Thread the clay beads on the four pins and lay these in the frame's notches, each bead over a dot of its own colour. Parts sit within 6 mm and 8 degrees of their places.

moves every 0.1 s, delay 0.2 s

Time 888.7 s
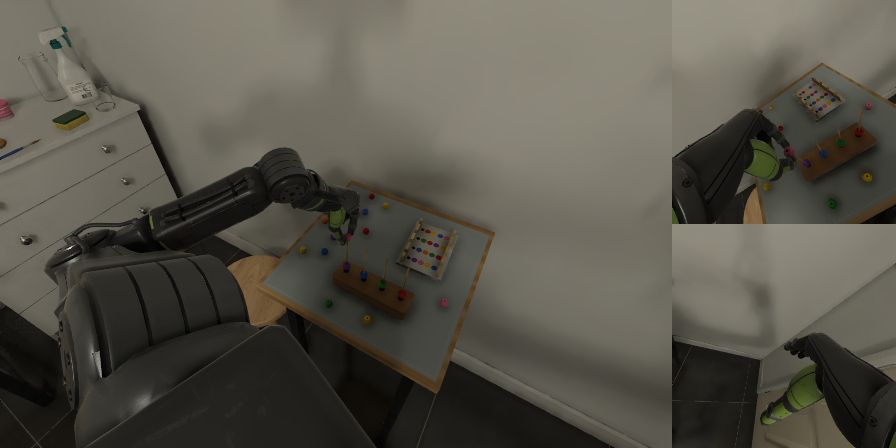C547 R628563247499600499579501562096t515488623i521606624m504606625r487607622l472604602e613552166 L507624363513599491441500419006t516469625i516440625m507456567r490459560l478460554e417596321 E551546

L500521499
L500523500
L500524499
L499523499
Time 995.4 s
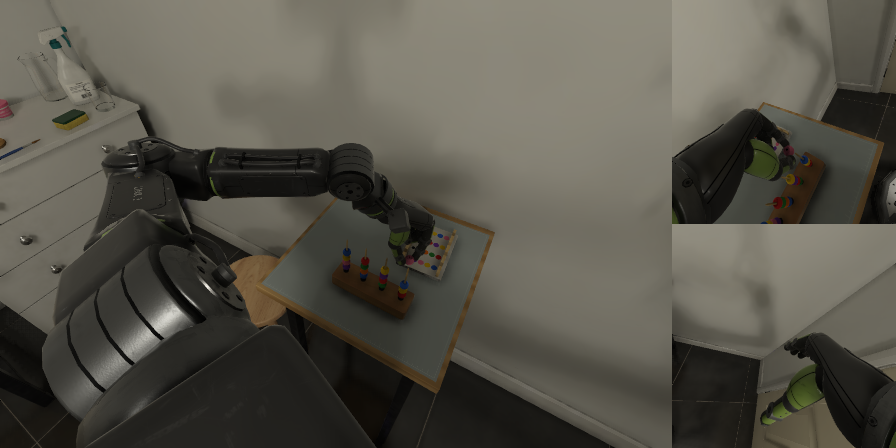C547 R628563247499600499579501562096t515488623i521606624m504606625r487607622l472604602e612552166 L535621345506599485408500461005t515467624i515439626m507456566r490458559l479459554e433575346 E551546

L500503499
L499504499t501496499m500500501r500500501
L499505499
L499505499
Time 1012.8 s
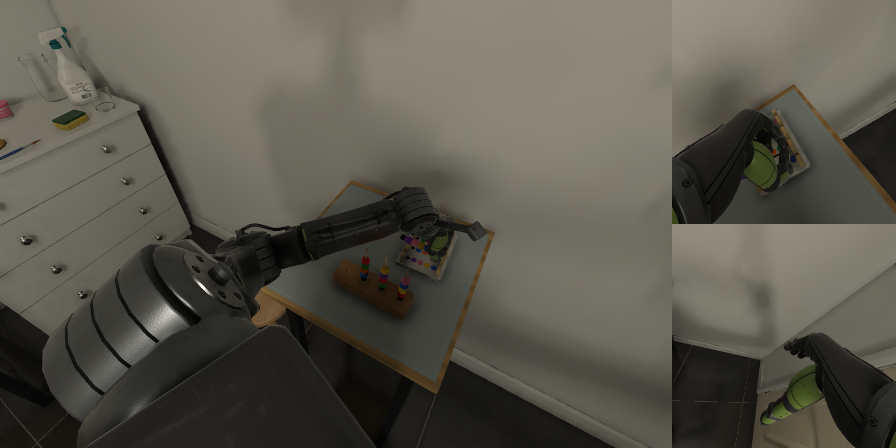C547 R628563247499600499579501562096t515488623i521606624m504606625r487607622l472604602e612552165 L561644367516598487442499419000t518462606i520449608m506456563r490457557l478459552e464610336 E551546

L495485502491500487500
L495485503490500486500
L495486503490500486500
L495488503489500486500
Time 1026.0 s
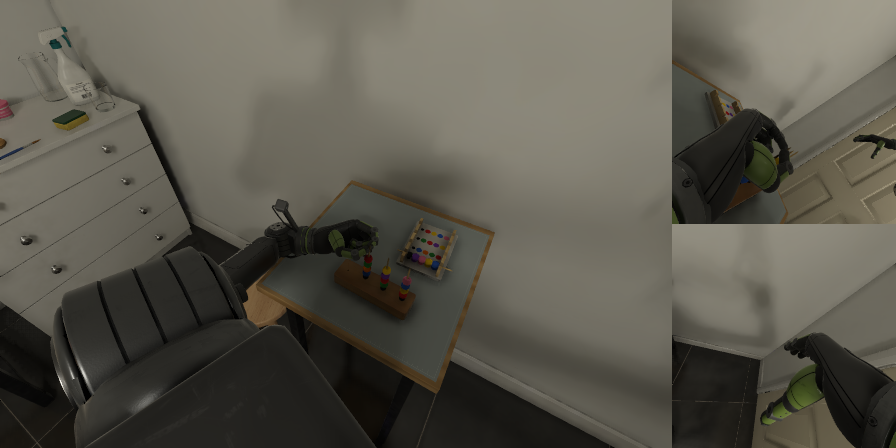C547 R628563247499600499579501562096t515488623i521606624m504606625r487607622l472604602e613552166 L520628355563485424424509436000t518462606i520449608m506456563r490459557l478459552e438620313 E551546

L502474500501500501500
L506479502503499503500
L512490506506499507500
L517499508508498510500
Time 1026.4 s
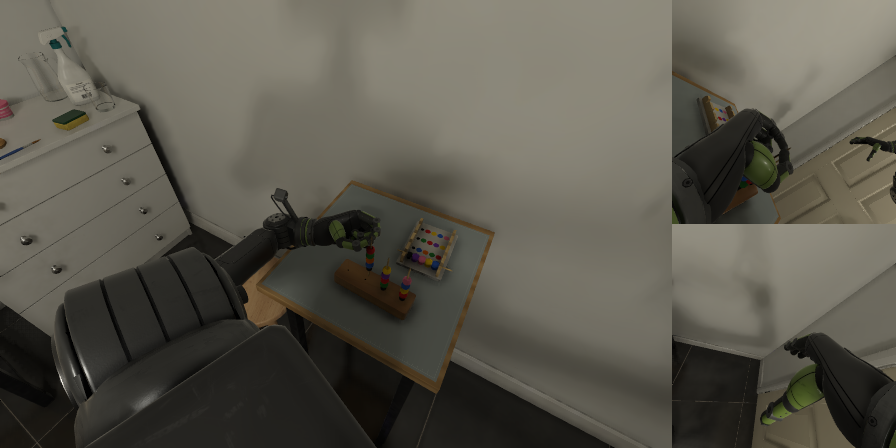C547 R628563247499600499579501562096t515488623i521606624m504606625r487607622l472604602e613552166 L521618355563486423424508436000t518462606i520449608m506455563r490458556l478458551e434618314 E551546

L520503509510497513500e498487518
L521506509510497514500e498485519
L520507508511497514500
L518508507511497514500
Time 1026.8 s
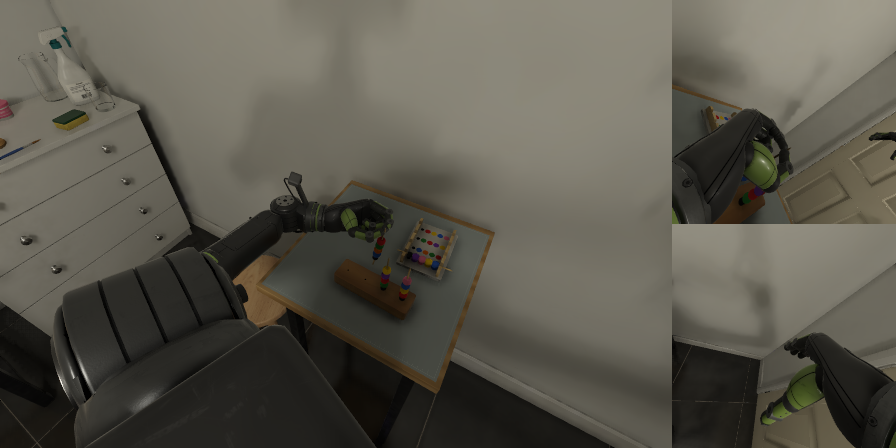C547 R628563247499600499579501562096t515488623i521606624m504606625r487607622l472604602e613552166 L529619359566507425425504434000t518462606i520449608m506455563r490458556l478458551e434612321 E551546

L518508507511497514500
L517507507511497514500
L517507506512497514500
L517508506512497515500
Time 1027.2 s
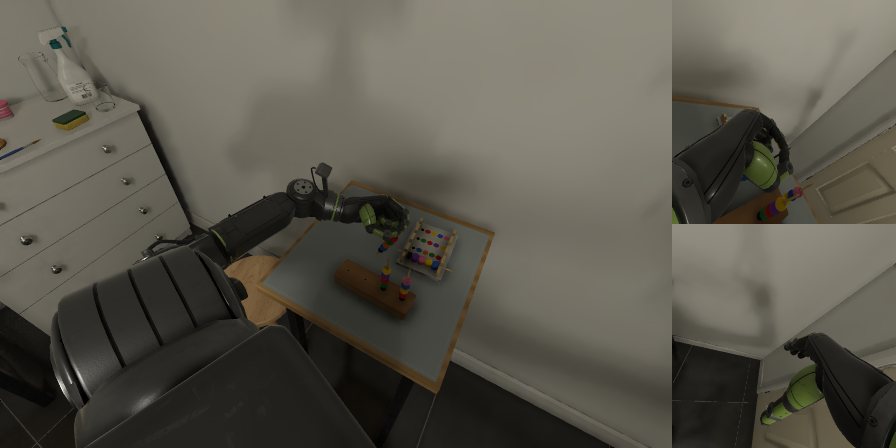C547 R628563247499600499579501562096t515488623i521606624m504606625r487607622l472604602e612552166 L537624363564532431427500432000t518462606i520449608m506455563r490458556l478458551e434606328 E551546

L517508506511497515500
L516508505511497514500
L516509505511497514500
L517510505511497514500
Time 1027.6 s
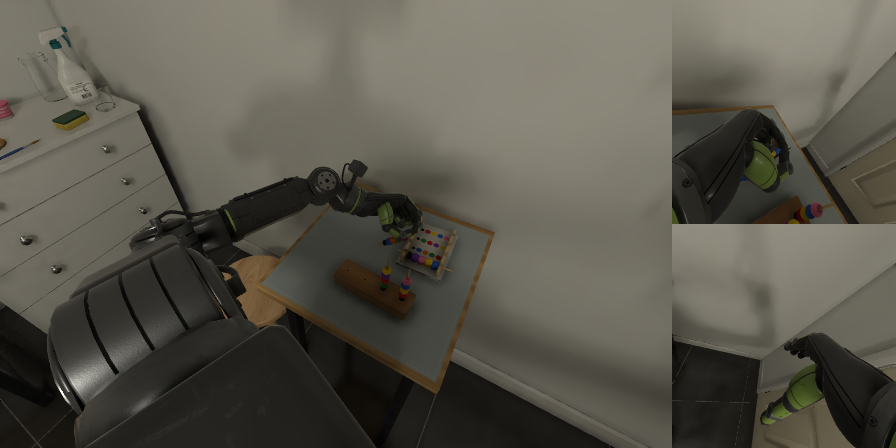C547 R628563247499600499579501562096t515488623i521606624m504606625r487607622l472604602e612552166 L545629366557557441430496429000t518462606i520449608m506455563r490458556l478458551e437598337 E551546

L517510506512497514500
L517510506512497514500
L517510506511497514500
L518512505511497514500
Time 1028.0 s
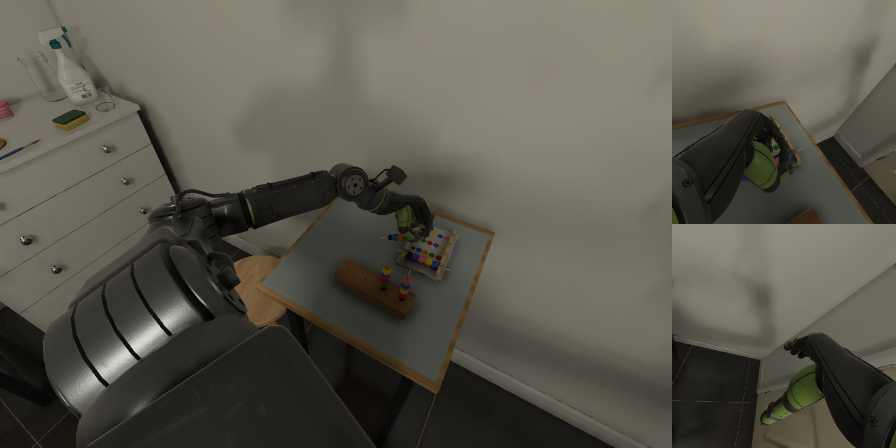C547 R628563247499600499579501562096t515488623i521606624m504606625r487607622l472604602e612552165 L551634369547574452434494425000t518462606i520449608m506455563r490458556l478458551e443596341 E551546

L518513506512497514500
L519514506512497514500
L518515506511498514500
L516514505510498512500
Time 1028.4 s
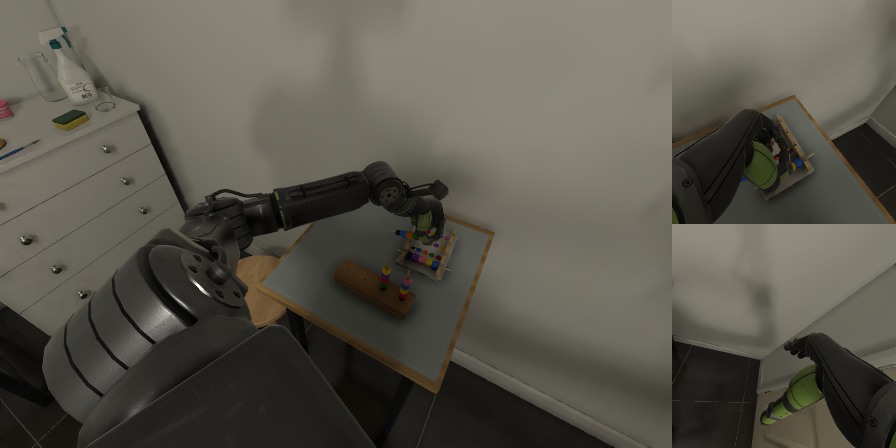C547 R628563247499600499579501562096t515488623i521606624m504606625r487607622l472604602e612552165 L560641373529591470439494421000t518462606i520449608m506455563r490458556l478458551e459600343 E551546

L511511503508498509500
L506508501505499506500
hold
hold
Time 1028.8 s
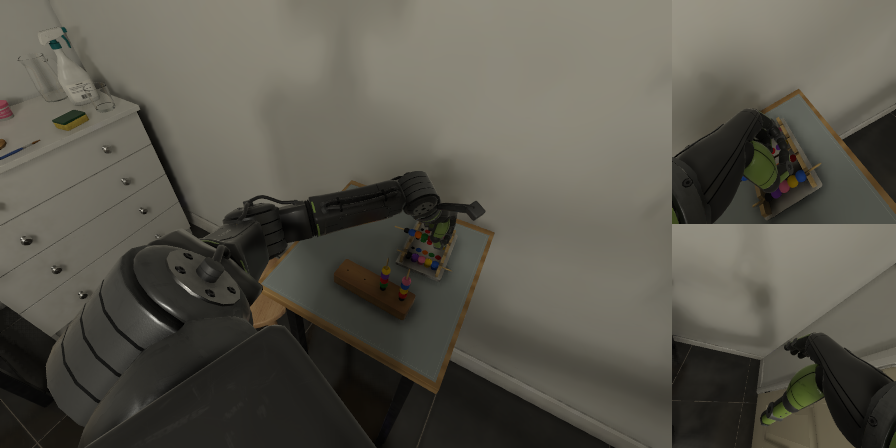C547 R628563247499600499579501562096t515488623i521606624m504606625r487607622l472604602e612552165 L565647375516597482442495419000t518462606i520449608m506455563r490458556l478458551e468602343 E551546

hold
hold
L506502496501497500500
L512505493502494501500
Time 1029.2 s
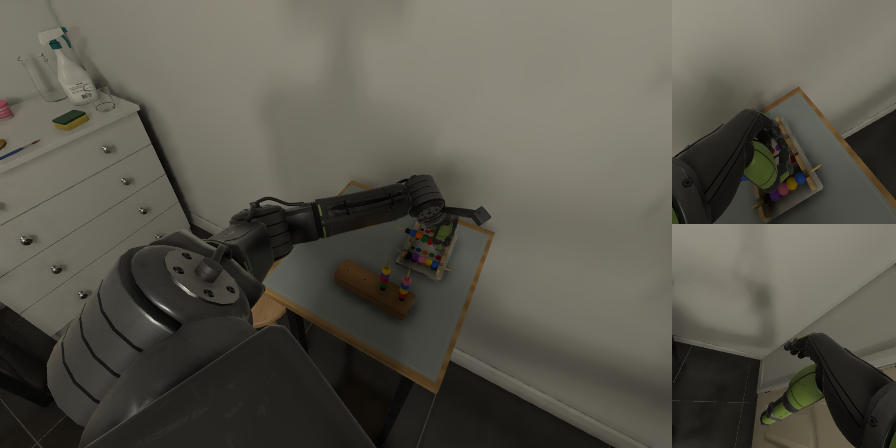C547 R628563247499600499579501562096t515488623i521606624m504606625r487607622l472604602e612552165 L566648375513598484442495419000t518462606i520449608m506455563r490458556l478458551e470602343 E551546

L513511491502493502500
L510515493502494501500
L504515496e508505496
L500511499501499500500e503501499
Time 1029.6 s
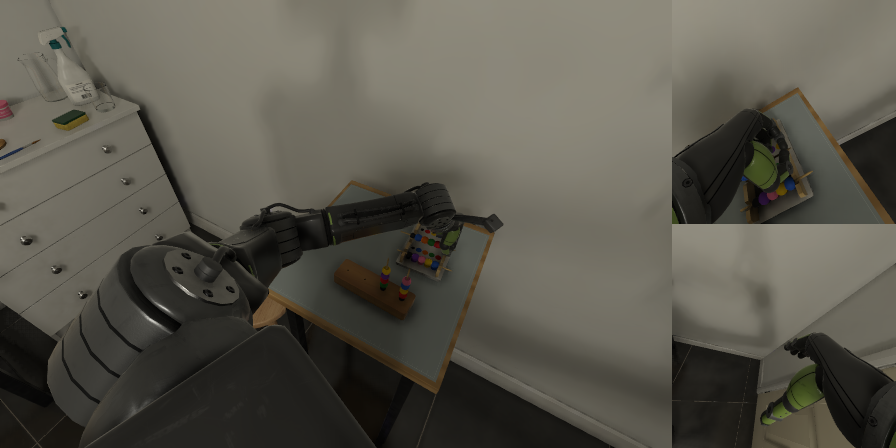C547 R628563247499600499579501562096t515488623i521606624m504606625r487607622l472604602e612552165 L570652373513598487449496414000t518462606i520449608m506455563r490458556l478458551e476606340 E551546

L499505500
hold
hold
hold
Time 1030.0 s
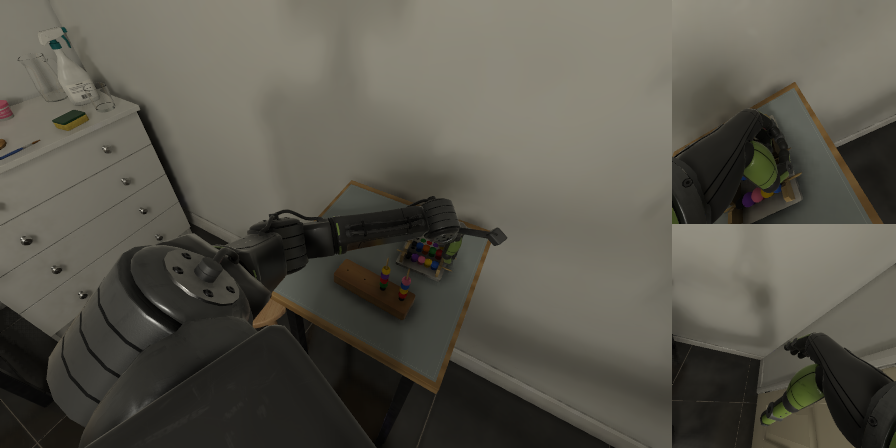C547 R628563247499600499579501562096t515488623i521606624m504606625r487607622l472604602e612552165 L571656372513599489451497413000t518462606i520449608m506455563r490458556l478458551e477606339 E551546

Lt500498499i500502498
Lt501500500i500501500
Lt500502500i500498500
Lt500505501i500496500
L499499500t500510501i499488500m500501503r500501502l500501501
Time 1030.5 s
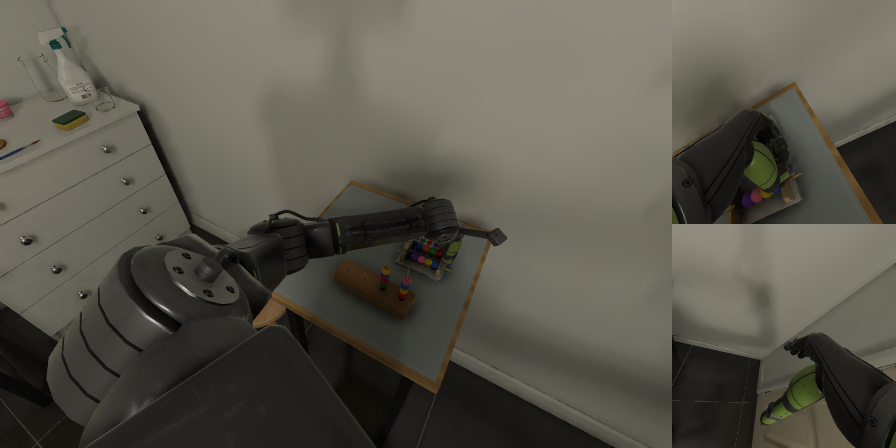C547 R628563247499600499579501562096t515488623i521606624m504606625r487607622l472604602e612552165 L571656372513599489451497413000t518462606i519449608m506455563r490458556l478458551e477606339 E551546

Lt500506501m500501506r500503503l501503503
Lt500502499i499493500r500501506l500501504
Lt500499499i499498500m500500506r500500504l500501503
Lm500500505r500501503l501501505
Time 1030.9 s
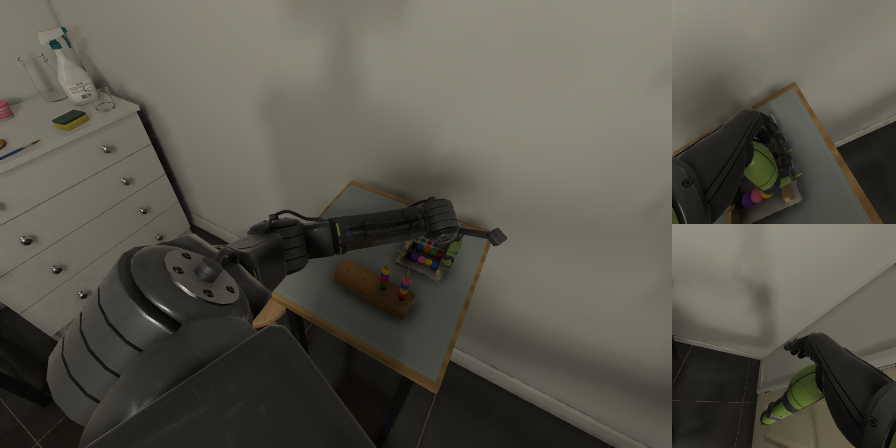C547 R628563247499600499579501562096t515488623i521606624m504606625r487607622l472604602e612552165 L571656373513598489451497413009t518470607i518437608m506456568r490460560l478460554e477606339 E551546

Lm500501505r500500502l501501504
Lm500500502r500500502l501500504
Lm500500501r500500502l500500502
L499493499r500500502
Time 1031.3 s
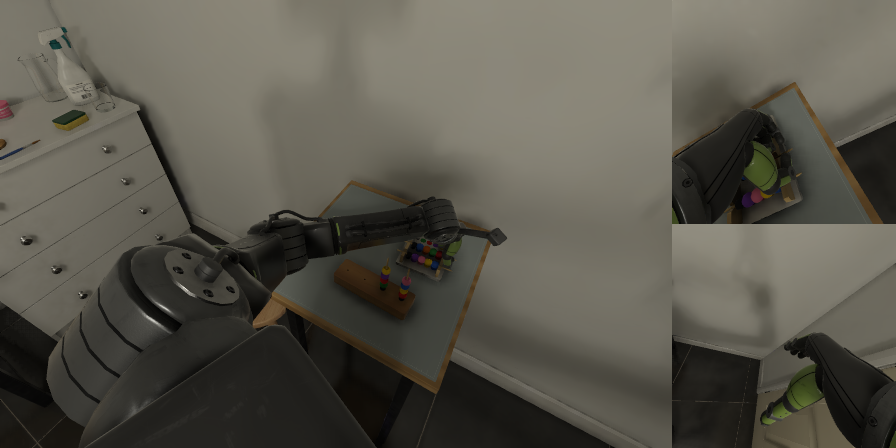C547 R628563247499600499579501562096t515488623i521606624m504606625r487607622l472604602e612552165 L571656373513598489451497413008t518469606i518437608m507457574r490460563l479461558e477606340 E551546

L499484499r500500502
L496478500498501498500m500500501
L490478500495503495500
L483480499493504492500
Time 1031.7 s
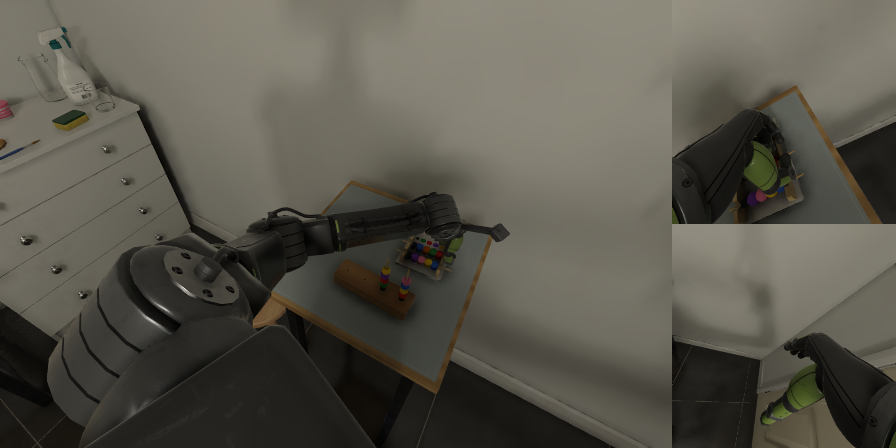C547 R628563247499600499579501562096t515488623i521606624m504606625r487607622l472604602e612552165 L570651372514598488450496413008t518469606i518437608m507456574r490460566l479461560e475604341 E551546

L477483498491505489500
L475485498489506487500
L475488498489507486500
L476489498489507486500
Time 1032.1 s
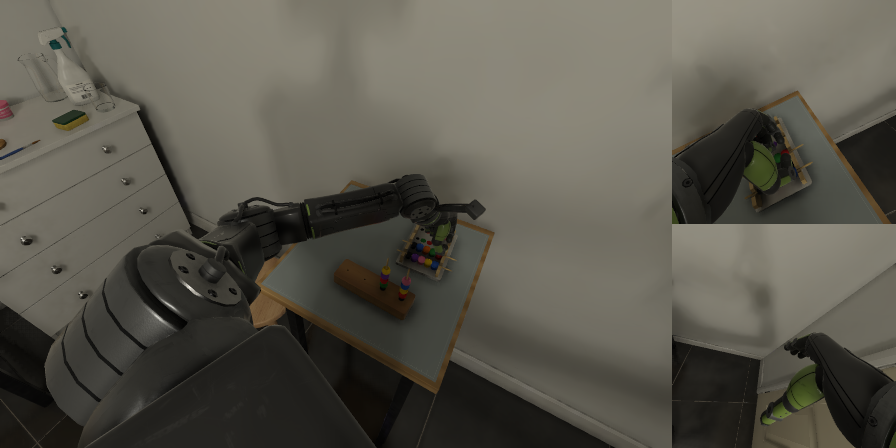C547 R628563247499600499579501562096t515488623i521606624m504606625r487607622l472604602e612552165 L564644372525594476444494417008t518469606i518437608m507456574r490460566l479461560e465602343 E551546

L477490498489506487500
L477491498488506487500
L477493498488506487500
L477493498489506486500
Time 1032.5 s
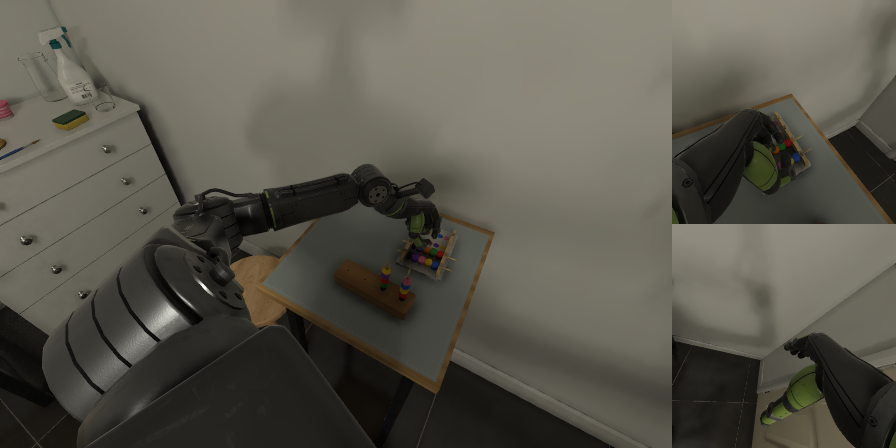C547 R628563247499600499579501562096t515488623i521606624m504606625r487607622l472604602e612552165 L553639370541580456434492425008t518469606i518437608m507456574r490460566l479461560e447596342 E551546

L477493498489506486500
L478493498489507487500
L478494497488507487500
L478494497488507486500
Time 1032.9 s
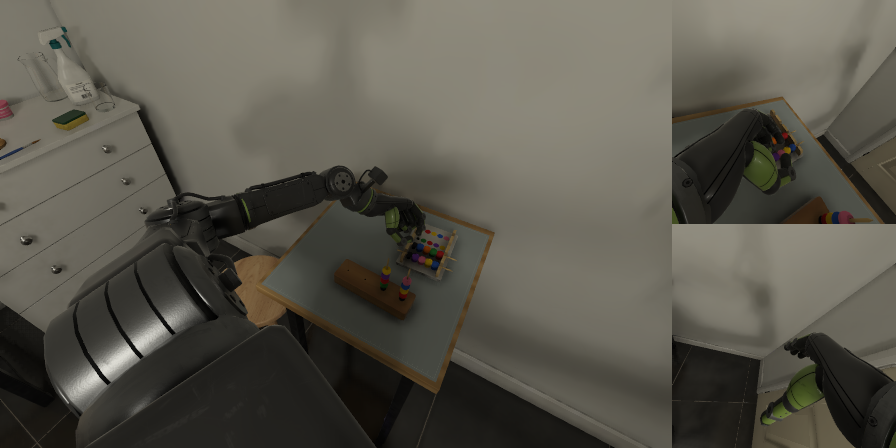C547 R628563247499600499579501562096t515488623i521606624m504606625r487607622l472604602e612552165 L543636369550562440426494433008t518469606i518437608m507456574r490460566l479461560e440598338 E551546

L478494497489507486500
L477494496489506487500
L477494496489506487500
L476494496489507487500
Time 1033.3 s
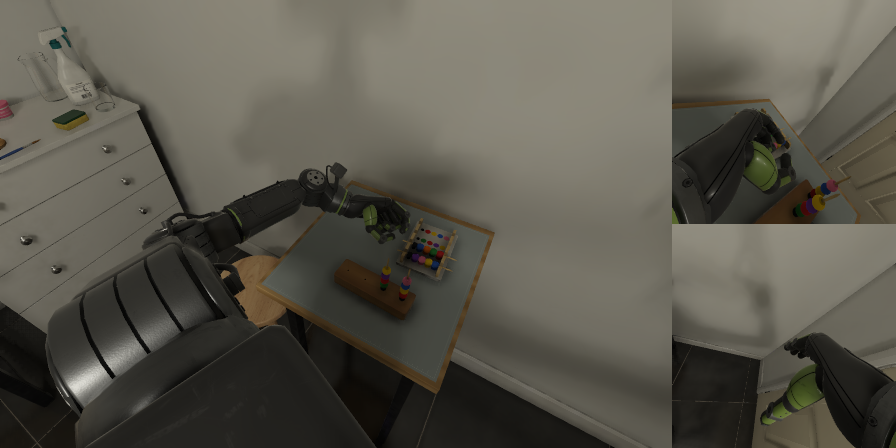C547 R628563247499600499579501562096t515488623i521606624m504606625r487607622l472604602e612552165 L534633368554540426419499441008t518469606i518437608m507456574r490460566l479461560e439604333 E551546

L475495496489507487500
L476496497491506488500
L480497497493504491500
L487498497495503494500
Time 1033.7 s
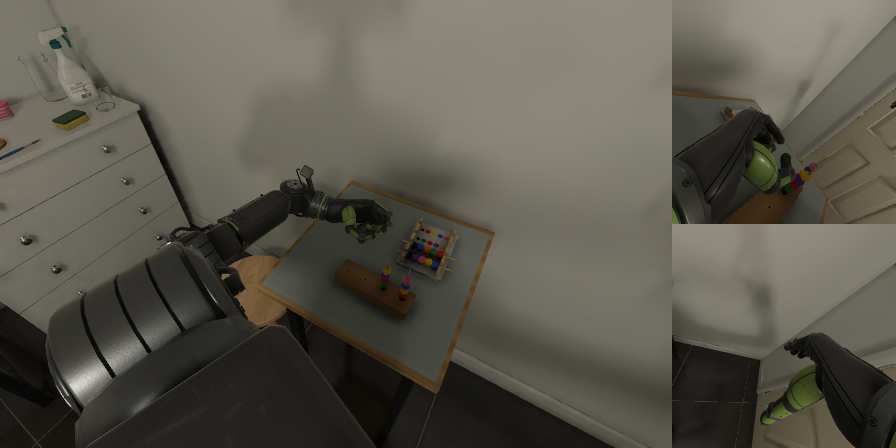C547 R628563247499600499579501562096t515488623i521606624m504606625r487607622l472604602e612552165 L523631367552517416415507448008t518469606i518437608m507456574r490460566l479461560e442608331 E551546

hold
hold
hold
hold
